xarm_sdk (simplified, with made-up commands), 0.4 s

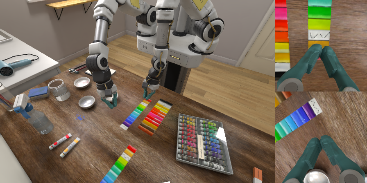R 559 0 100, 9 34 -94, 97 -25 0, 0. L 375 59 38, 35 -6 -93, -17 -99 0, 0. Camera 790 324 552, -56 -44 -70, -62 79 0
right.set_servo_cartesian([558.9, 0.2, 99.8, -179.9, -20.7, 75.4])
right.set_gripper_position(0)
left.set_servo_cartesian([374.8, 59.3, 38.5, 179.8, -20.8, -9.5])
left.set_gripper_position(0)

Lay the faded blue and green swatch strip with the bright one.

right.set_servo_cartesian([559.2, 1.3, 99.8, -180.0, -20.7, 75.4])
left.set_servo_cartesian([375.0, 59.8, 30.9, 179.8, -20.7, -9.6])
